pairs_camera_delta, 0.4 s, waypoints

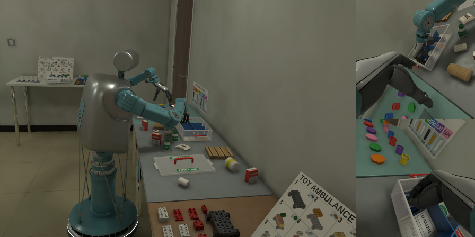R 32 38 2101, -21 89 41, 61 -20 76, 8, tips 15 35 124, 21 58 126, 4 58 125. L -119 -137 2107, -6 95 30, -98 -12 18, 96, tips 15 12 123, 21 -106 124, 4 -106 125. Base. Camera 1482, 7 -95 -30

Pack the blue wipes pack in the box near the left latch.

R: position x=+4 y=-50 z=-15 rotation rx=-0.1 ry=+0.3 rz=+0.1 grip=+1 thumb thumb_x=+0 thumb_y=+0 thumb_z=+0 index index_x=+0 index_y=+0 index_z=+0 middle middle_x=+0 middle_y=+1 middle_z=+0 | L: position x=+0 y=+0 z=+0 | base forward=+0 left=+0 turn_left=+0.0
